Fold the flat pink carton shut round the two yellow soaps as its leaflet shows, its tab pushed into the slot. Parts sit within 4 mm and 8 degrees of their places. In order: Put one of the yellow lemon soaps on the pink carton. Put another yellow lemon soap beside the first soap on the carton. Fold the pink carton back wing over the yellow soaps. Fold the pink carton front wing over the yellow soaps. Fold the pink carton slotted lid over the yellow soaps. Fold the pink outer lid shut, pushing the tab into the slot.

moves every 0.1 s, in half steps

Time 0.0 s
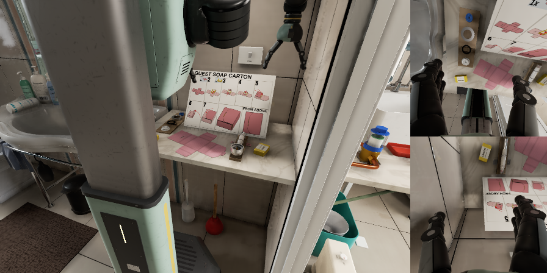C529 R581535462499600500403499525126t500425645i523574647m500574647r477574647e509455466 L471555489500600500597500475126t500576645i523426647m500426647r477426647e401471502

R499498498 L499498498
B496504500
B487513500
B476523500
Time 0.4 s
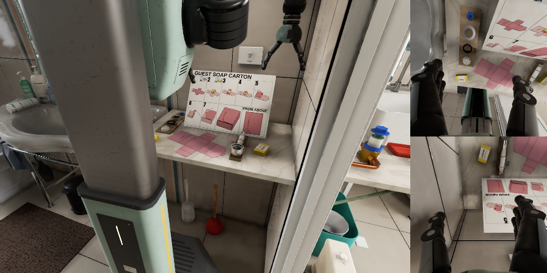C529 R579536461498600499403498525126t500425645i523574647m500574647r477574647e506455465 L469555487499600500597501475126t500576645i523426647m500426647r477426647e399471501

B470529500
B471529500
L493498495 B480521500
B490510499
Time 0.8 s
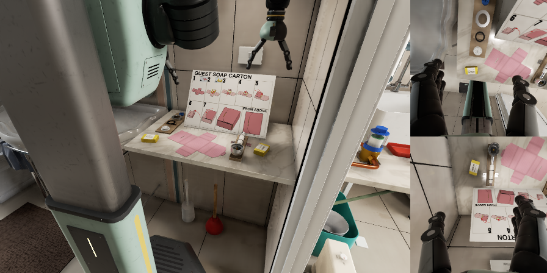C529 R561533451500600500403500525126t500425645i523574647m500574647r477574647e492455457 L451554477501600501597499475126t500576645i523426647m500426647r477426647e384471492

B491504494
B480506486
B466512477
B455518470
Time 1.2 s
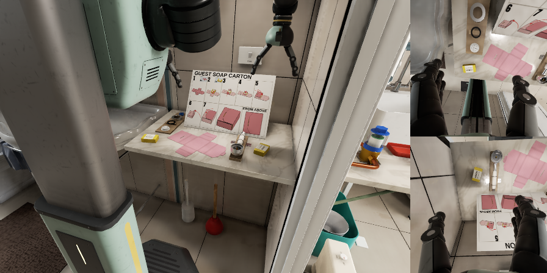C529 R564537439498600499405498530126t500425645i523574647m500574647r477574647e491455447 L455556470499600499596501471126t500576645i523426647m500426647r477426647e384471487

B447522465
B444523464
B447522465
B455518470
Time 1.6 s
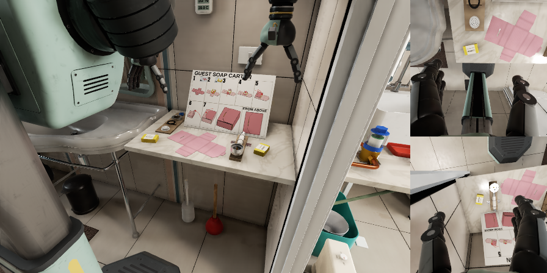C529 R550534402500600500408499540126t500425645i523574647m500574647r477574647e482455421 L446554445500600501592500461126t500576645i523426647m500426647r477426647e380471472

B465514475
B478508485
B492503494
hold
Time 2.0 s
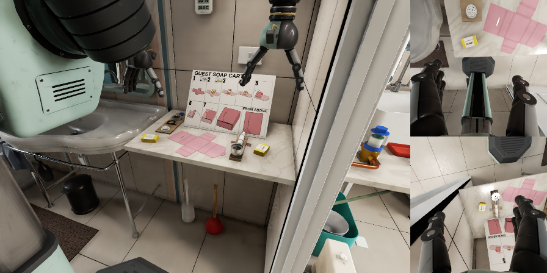C529 R547535392499600500410499543126t500425645i523574647m500574647r477574647e478455410 L444555439500600500590500457126t500576645i523426647m500426647r477426647e379471466

hold
R499500498
hold
hold
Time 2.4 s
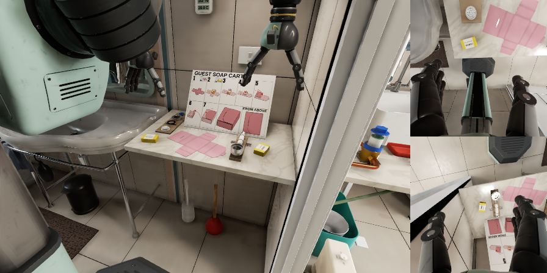C529 R548535393499600500410499543126t500425645i523574647m500574647r477574647e478455410 L445555440500600500590500457126t500576645i523426647m500426647r477426647e379471466

hold
hold
hold
hold
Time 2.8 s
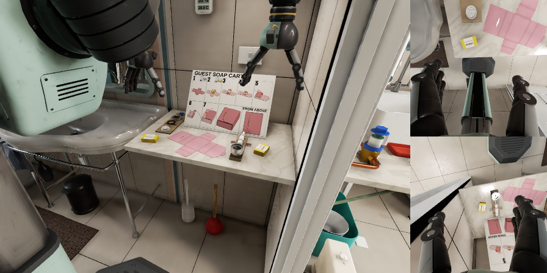C529 R548535392499600500410499543126t500425645i523574647m500574647r477574647e478455410 L445555439500600500590500457126t500576645i523426647m500426647r477426647e379471466

R496504483t500502500i500498500m500498500r500498500e500490494 L496510501500498500500t500498500i500502500m500502500r500502500
R492510462t500503502i500498501m500498501r500498501e501478489 L493522504500496500500t500496502i500502501m500502501r500502501e497500500
R489520435t500511504i500494502m500494502r500494502e507468481 L491540508500492500500t500488504i500506502m500506502r500506502e496492498
R490530414499496498500t500502500i500498500m500498500r500498500e518460472 L489556515500488500500t500498500i500502500m500502500r500502500e496492498
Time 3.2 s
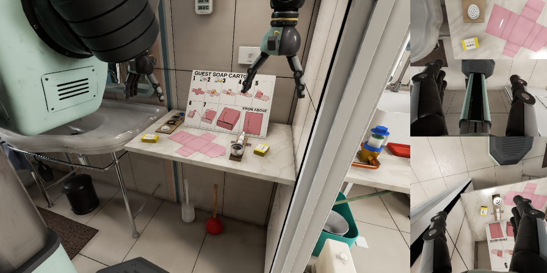C529 R546539383499600500410499543123t500430647i523570648m500570648r477570648e478451407 L444562441500600500592500461123t500570647i523430648m500430648r477430648e378470466

R493540406493478501500t500502498i500497499m500497499r500497499e525470476 L487570519500486500500t500498498i500503499m500503499r500503499e499498498
R498548409484456503500e530506498 L487572522502486499500i500502499m500502499r500502499e498512504
R504554415477442501500t500501498i500497499m500497499r500497499e528544523 L488574523502484499500t500499498i500503499m500503499r500503499e498534510
R509556424475436498500t500503499i500496499m500496499r500496499e518566537 L487576525499484498500t500497500i500504500m500504500r500504500e496548514
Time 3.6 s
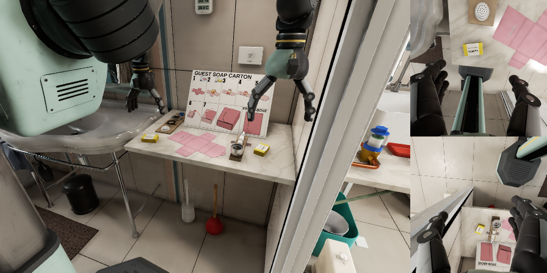C529 R547549364500599489401501511118t500431645i523567647m500567647r477567647e485451406 L441578446500600500596500472118t500569645i523433647m500433647r477433647e378473467

R514560433475434495500t500504500i500496500m500496500r500496500e513576539 L485576523499486498500t500496500i500504500m500504500r500504500
R518566435475432492500t500504500i500495500m500495500r500495500 L484574521500486500500t500496500i500505500m500505500r500505500
R525570434478432490500t500503500i500496500m500496500r500496500 L486568520500486500500i500504500m500504500r500504500
R533574434480432489500t500503500i500495500m500495500r500495500 L489562518502486499500t500496500i500504500m500504500r500504500
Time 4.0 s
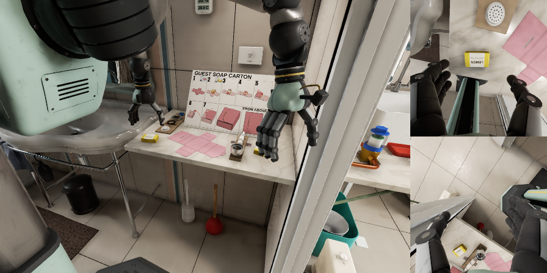C529 R552564349514596476408504461108t500435645i523561647m500561647r477561647e489468413 L438594451499600499598500482108t500564645i523439647m500439647r477439647e378484469

R541578441481434484500t500503500i500496500m500496500r500496500 L491548511502490499500i500504500m500504500r500504500
R545584448482432482500t500503500i500496500m500496500r500496500 L492530507500494500500t500497500i500504500m500504500r500504500
R547584460485432479500t500503500m500497500r500497500e532606504 L495514504500496500500t500497500i500504500m500504500r500504500
R549582471489432478500t500504500 Lt500497500i500502500m500502500r500502500
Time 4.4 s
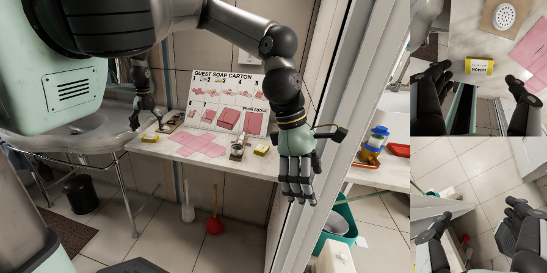C529 R563582339539589477439506421101t500439645i523557647m500557646r477557646e497490415 L437600453500600500599500487100t500561645i523443647m500443647r477443647e377489470

R552580487493432477500t500504500 L499498498t500497500
R553582497496432477500t500504500i500497500m500497500r500497500 Lt500496500i500503500m500503500r500503500
R552580505499436477500t500500499i500499500m500499500r500499500 Lt500500499i500501500m500501500r500501500
R550574512503442479500t500501500i500499500m500499500r500499500 Lt500499500
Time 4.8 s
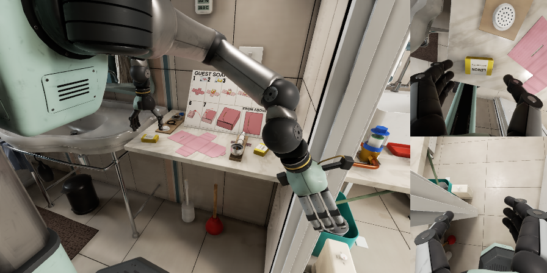C529 R575599339558581498484510402096t500442645i523555646m500555646r477555646e505514410 L437600453500600500599500487096t500558645i523445647m500445647r477445647e377489470

R539556514504454483500i500501500m500501500r500501500 Li500499500m500499500r500499500
R523536512504470489500
R509516508503486495500
hold
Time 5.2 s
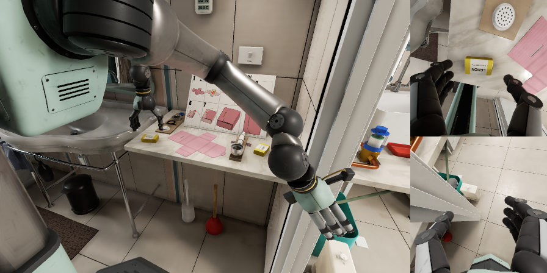C529 R580606341563577511504512401096t500442645i523556647m500555647r477556647e508526405 L437600453500600500599500487096t500558645i523444647m500444647r477444647e377489470

hold
hold
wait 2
R499496498 L497498497
R497494497
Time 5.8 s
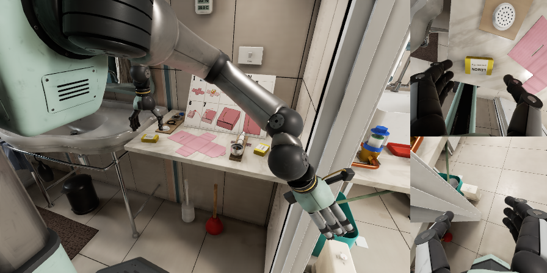C529 R580606341563577511503512401096t500442645i523556647m500556647r477556647e508526405 L437600453500600500599500487096t500558645i523444647m500444647r477444647e377489470

hold
hold
hold
Re487508503
Re460540503
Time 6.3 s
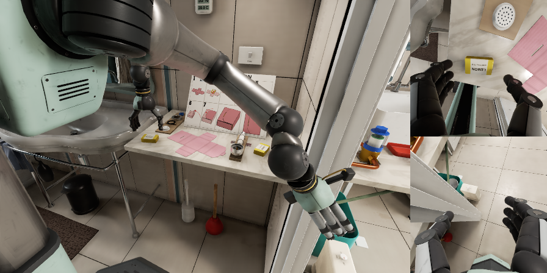C529 R580606341563577511503512401096t500442645i523556647m500556647r477556647e507528405 L437600453500600500599500487096t500558645i523444647m500444647r477444647e377489470

R497498500e441564498 L496498498
R496498501e434570494
Re434566485
R497498500e439560481
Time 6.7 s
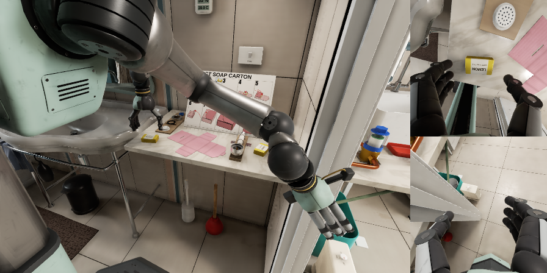C529 R580606341563577511503512401096t500442645i523556647m500556647r477556647e493543403 L437599453500600500599500487096t500558645i523444647m500444647r477444647e377489470

Re442554479
Re445552473
R497498500e450546469
Re451542468
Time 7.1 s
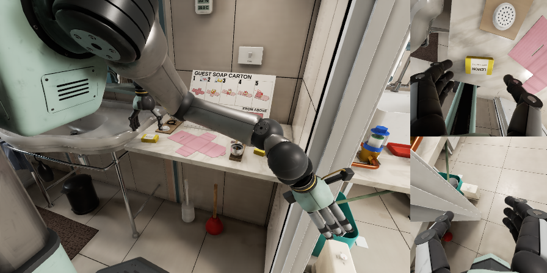C529 R580606341563577511503512401096t500442645i523556647m500556647r477556647e481555396 L437599453500600500599500487096t500558645i523444647m500444647r477444647e377489470

Re462534472
hold
hold
hold
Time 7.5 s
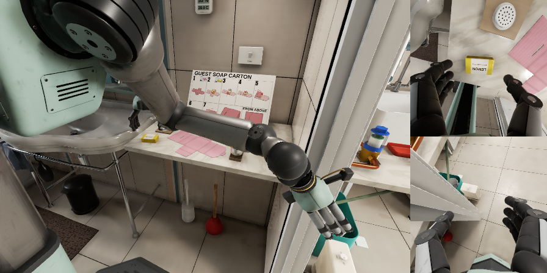C529 R580606341563577511503512401096t500442645i523556647m500556647r477556647e476560393 L437599453500600500599500487096t500558645i523444647m500444647r477444647e377489470

hold
hold
Re507492505
Re524474519
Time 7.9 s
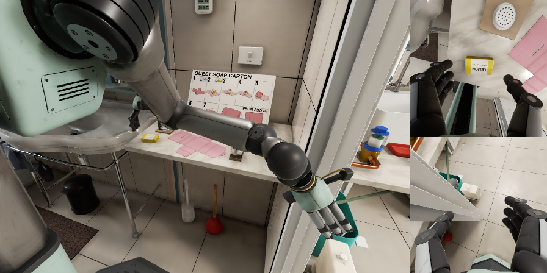C529 R580606341563577511503512401096t500442645i523556647m500556647r477556647e477559394 L437599453500600500599500487096t500558645i523444647m500444647r477444647e377489470

Re538460528
R500498500e543456529
Re545454528
Re549450524
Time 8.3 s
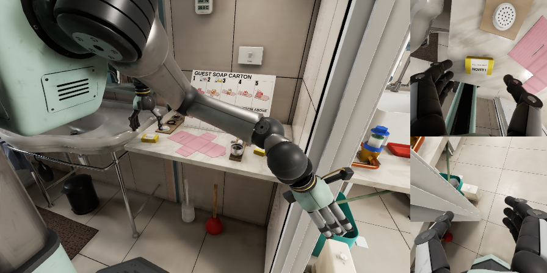C529 R580606341563576511503512401096t500442645i523556647m500556647r477556647e487549401 L437600453500600500599500487096t500558645i523444647m500444647r477444647e377489470

R497498497e551446522
R499498496e555442518
R497498497498498501500e547452512 L499500498t500498500i500501500m500501500r500501500
R492496499490488503500e509496498 L499506498t500496500
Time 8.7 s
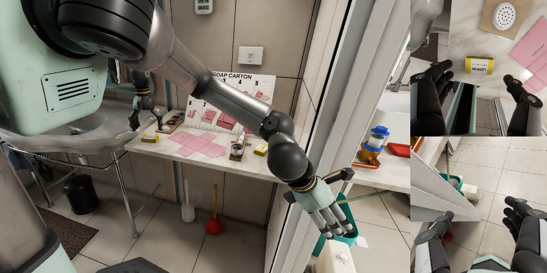C529 R580606341563577512504512401096t500442645i523556647m500556647r477556647e498537404 L437600453500600500599500487096t500558645i523444647m500444647r477444647e377489470

R484494503480478507500 L497514500t500498500
R478490505474468509500e461572470 L496526501
R472488508469462510500e475568458 L497536503t500496500i500502500m500502500r500502500
R471488509464452513500e496552459 L498540501t500500499
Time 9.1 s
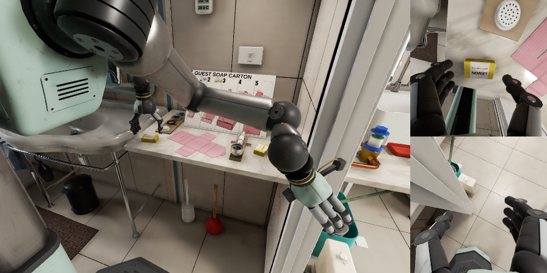C529 R576604342556582509525494403096t500442645i523556647m500556647r477556647e492549398 L437605453500600500599500487092t500555645i523445647m500445647r477445647e378493470

R469488510459444514500e526498491 L499536498t500497500i500505500m500505500r500505500
R466486513459436514500e549436532 L499526498t500497500i500505500m500505500r500505500
R462484517459432514500e543408547 L499516498
R457484518461430513500e525406550 L497510500t500495500i500505500m500505500r500505500
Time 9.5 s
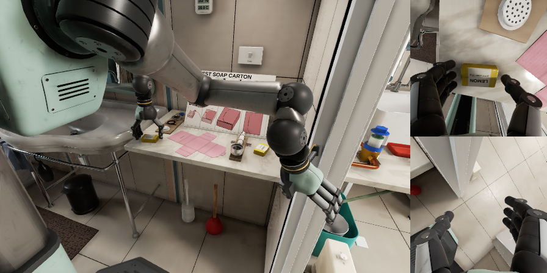C529 R568602345544590506566472430096t500442645i523556647m500556647r477556647e498541402 L437611453499600500599501487085t500552645i523450647m500450647r477450647e379497470

R454484521461426507500e503406550 Lt500492500i500507500m500507500r500507500
R460486521467434502500e490418543 Lt500491500i500510500m500510500r500510500
R478492511483464502500e490456525 Lt500491500i500511500m500511500r500511500
Re497486508 L499498498t500493500i500505500m500505500r500505500
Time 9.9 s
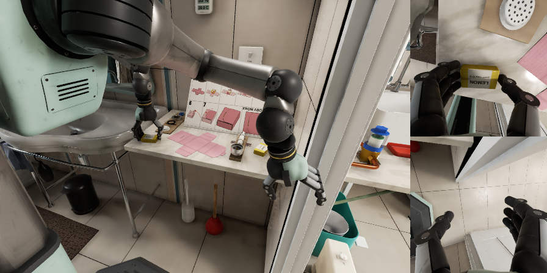C529 R561600350539592504589464471096t500442645i523556647m500556647r477556647e498526410 L437612453500600500599500487068t500545645i523460647m500459647r477459647e379497470

Lt500506500i500505500m500499500r500500499
R500498497500500500500 Lt500501500i500501500m500501500r500501500
R499498498 Lt500495500i500503500m500504500r500504500
R500500497 L497492500t500490499i500505499m500506499r500506500
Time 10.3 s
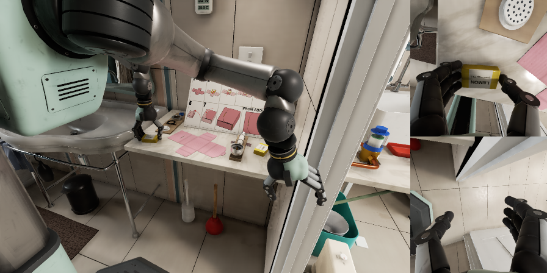C529 R561600349539592504589464472096t500442645i523556647m500556647r477556647e498526410 L437612453500600500599500487068t500547645i523462647m500461647r477461646e379497470

R506506492502500499500e507500499 L497474500502500499500
R517516486502500496500e519492494 L499454498502502499500t500489499i500508499m500508499r500508499
R531528478503500495500e529500488 L499436498500510500500t500489499
R542536472503502495500e529522478 L503438497500518500500
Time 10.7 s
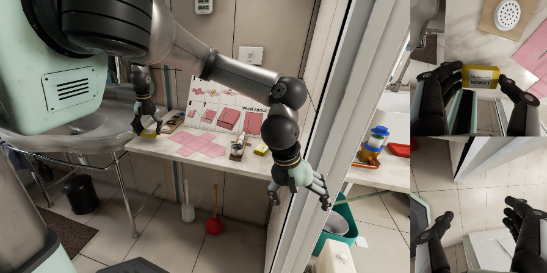C529 R565604347541591505588462471096t500442645i523556647m500556647r477556647e503525408 L437603453500600500599500483066t500545645i523463646m500462646r477462646e377491470

R548542467502502493500 L513466497500522500500
R549544465503502492500e512552468 L529490497500524500500
R551544467503502492500 L547500497500524500500
R548544467503502492500 L564504495500524500500
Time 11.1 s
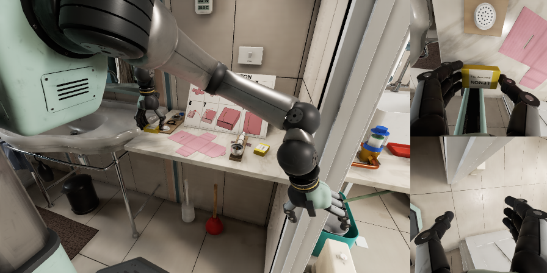C529 R576613340545589506586459469096t500442645i523556647m500556647r477556647e508535401 L443599453500600500594500467066t500545645i523463646m500462646r477462646e383488469

R548546467503500492500 L586506492500526500500
R548542467503500492500 L604508492499526498500
R546540468503502492500 L623512492499524498500
R539534472503502492500e532502473 L630516492500524500500
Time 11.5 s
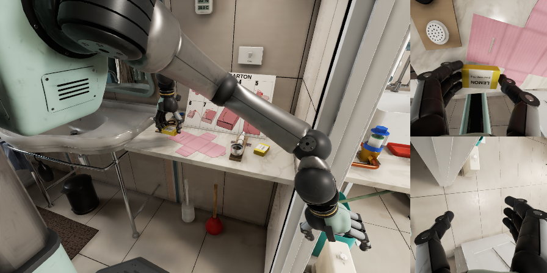C529 R587623333550586509583455467096t500442645i523556647m500556647r477556647e514540393 L466602452500600499586500450066t500545645i523463646m500462646r477462646e403491461

R526522481 L627520491502522499500
R514512488 L618520493502518499500
R503504495500500497500 L595516495500510497500
L571512497e564544427
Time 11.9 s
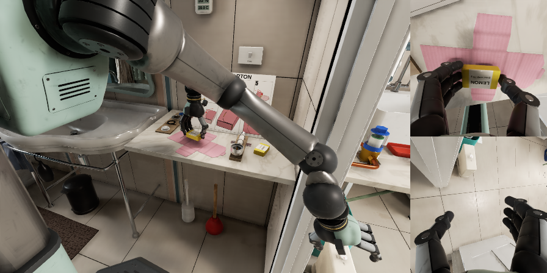C529 R592628330552585509582454466096t500442645i523556647m500556647r477556647e518541389 L492606450499600499579500438066t500545645i523463646m500462646r477463646e426499443

R497496500 L534506500e534534457
R497496500 L507500499502500499500
hold
hold
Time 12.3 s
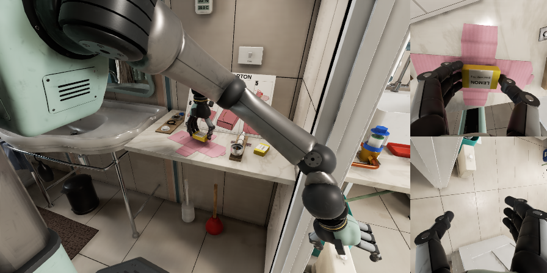C529 R592627331553585509582453466096t500442645i523556647m500556647r477556647e517541390 L497607451500600500579500438066t500545645i523463646m500462646r477463646e429502438

hold
L497498497
Re489512499
Re461544497
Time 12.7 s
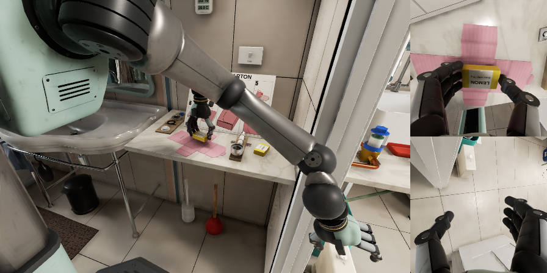C529 R592627330553585509582453466096t500442645i523556647m500556647r477556647e517542389 L497607450500600500579500438066t500545645i523463646m500462646r477463646e429502438

Re437568491
R496498501e431574480
R496498501500500500500e433568474
R496500501e437562470
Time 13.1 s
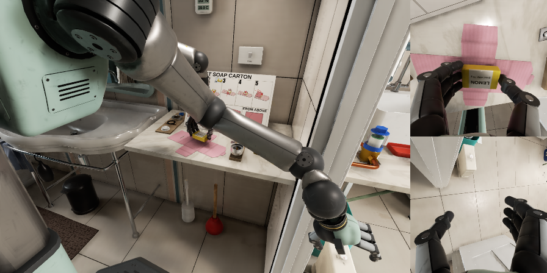C529 R592627330552585509582453466096t500442645i523556647m500556647r477556647e502557386 L497607451500600500579500438066t500545645i523463646m500462646r477463646e429502438

Re442556466
Re446550462
R497498500e451544458
Re455538457
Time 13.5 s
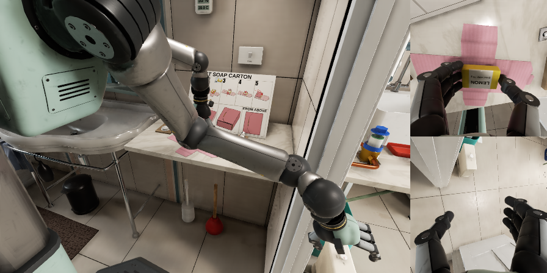C529 R592627330552585509582453466096t500442645i523556647m500556647r477556647e490569377 L497607451500600500579500438066t500545645i523463646m500462646r477463646e430502438

R494500500e458536454
Re461532452
Re467528449
R499498498502500499500e473524450
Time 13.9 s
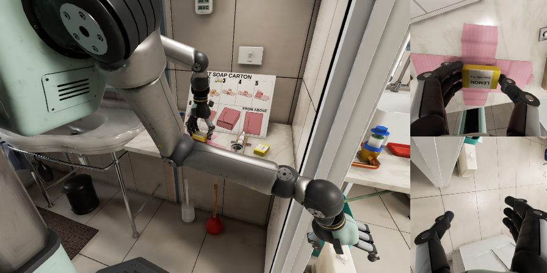C529 R592627330552585509582453466096t500442645i523556647m500556647r477556647e481576366 L497607451500600500579500438066t500545645i523463646m500462646r477463646e430502438

Re476524447
R496498498e479522444
Re482518442
R497498500500500500500e486514438
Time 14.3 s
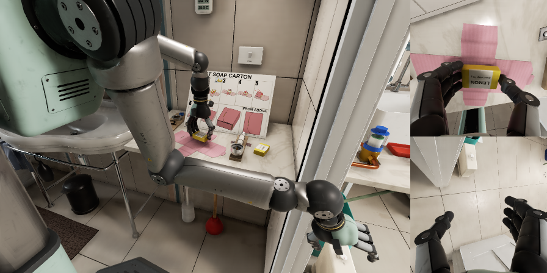C529 R592627330553585509582453466096t500442645i523556647m500556647r477556647e475581354 L497607450500600500579500438066t500545645i523463646m500462646r477463646e430502438

R499498498e489512435
R496498498e495508451
R496498498e500504479
Re503500495
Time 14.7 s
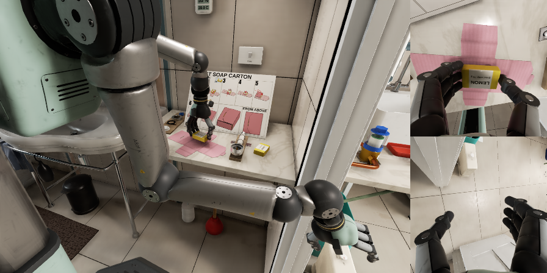C529 R592628330552585508582453466096t500442645i523556647m500556647r477556647e473583344 L497607450500600500579500438066t500545645i523463646m500462646r477463646e430502438

hold
hold
R497496500497494503500 L496500501
R497494500491484505500 L495504504
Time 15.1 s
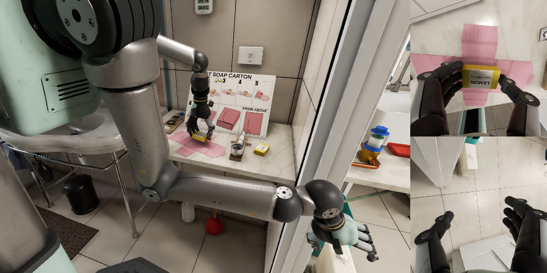C529 R592627331552585509583453468096t500442645i523556647m500556647r477556647e474582344 L497607451500600500579500438066t500545645i523463646m500462646r477463646e430502438

R496488498484472506500 L494508505
R494486500477462510500 L495512507
R494484502472456508500 L495514504500502500500e507524489
R494484502470452505500 L496514501e504526489
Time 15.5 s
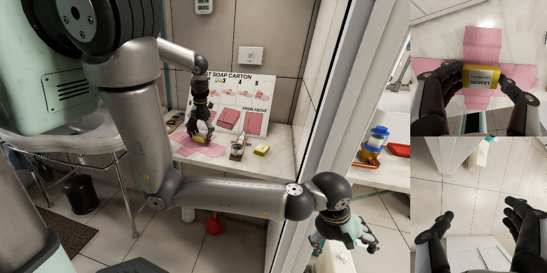C529 R591625331545589507589455498096t500442645i523556647m500556647r477556647e477583337 L496610452500600500578500438066t500545645i523463646m500462646r477463646e430505437

R494482502467450502500 L496510498
R493482504466450497500 L497504500
R491484502469452492500 L496502498
R493486501471452491500
